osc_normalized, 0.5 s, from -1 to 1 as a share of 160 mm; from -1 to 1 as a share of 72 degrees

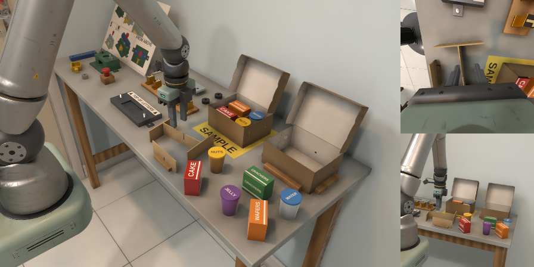R 464 20 70, 0 0 -100, 98 20 0, 34. Base. Camera 11 -663 610, 50 64 -59, 79 -62 0

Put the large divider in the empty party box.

[-0.007, -0.017, -0.027, 0.000, 0.000, 0.000, 0.38, 0.000, 0.000, 0.000]
